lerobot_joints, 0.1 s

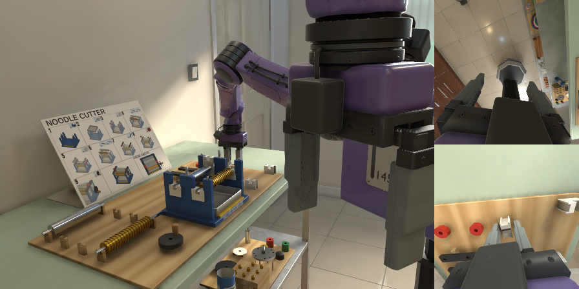R joints 136 51 -86 84 70 -67 39, 50 -749 36, 0 0 -100, -61 79 0, 32. L joints 151 33 51 97 -8 -107 80, 461 157 318, 0 0 -100, 0 -100 0, 94. Torso joints 744. Base. Camera 673 349 456, -44 -86 -26, -89 46 -4
{"right_j1.pos": 136.1, "right_j2.pos": 50.8, "right_j3.pos": -86.3, "right_j4.pos": 83.6, "right_j5.pos": 69.7, "right_j6.pos": -66.6, "right_j7.pos": 38.9, "right_grip.pos": 34, "left_j1.pos": 150.7, "left_j2.pos": 32.5, "left_j3.pos": 50.9, "left_j4.pos": 96.6, "left_j5.pos": -8.4, "left_j6.pos": -107.1, "left_j7.pos": 79.6, "left_grip.pos": 100, "t1.pos": 743.7, "forward.pos": 0.0, "left.pos": 0.0, "turn_left.pos": 0.0}

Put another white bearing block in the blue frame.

{"right_j1.pos": 135.9, "right_j2.pos": 51.1, "right_j3.pos": -85.9, "right_j4.pos": 83.7, "right_j5.pos": 69.7, "right_j6.pos": -66.0, "right_j7.pos": 38.6, "right_grip.pos": 34, "left_j1.pos": 150.7, "left_j2.pos": 32.5, "left_j3.pos": 50.9, "left_j4.pos": 96.6, "left_j5.pos": -8.4, "left_j6.pos": -107.1, "left_j7.pos": 79.6, "left_grip.pos": 100, "t1.pos": 743.8, "forward.pos": 0.0, "left.pos": 0.0, "turn_left.pos": 0.0}
